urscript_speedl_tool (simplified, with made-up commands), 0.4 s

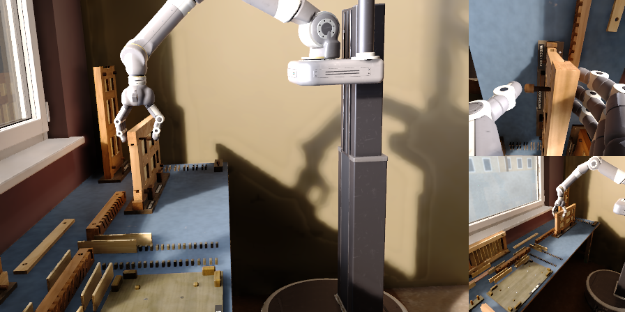R -342 255 1624, -2 100 0, -100 -2 -3, 81, tips 0 -53 176, 30 51 178, 0 51 179, -30 51 178. Base. Camera 529, -1 21 98, 100 4 0

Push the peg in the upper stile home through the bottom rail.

speedl(in_tool([0.001, 0.000, 0.015, 0.00, 0.00, 0.00]), a=5)
rq_move(118)
set_thumb([0.000, 0.000, 0.000])
set_index([0.000, 0.000, 0.000])
set_middle([0.000, 0.000, 0.000])
set_ring([0.000, 0.000, 0.000])
set_base([0.000, 0.000, 0.000])
